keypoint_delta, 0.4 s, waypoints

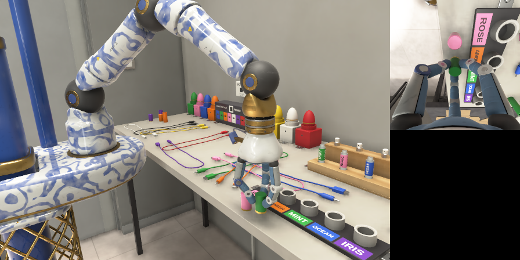R 122 308 549, 0 100 -1, 100 0 0, 19, tips 0 -17 147, 15 8 148, -16 8 148. Base. Camera 360, -2 26 97, 100 7 0

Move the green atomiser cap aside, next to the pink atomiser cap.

R499516501516501499486500499t500507497i485493493m515493493 B500500500
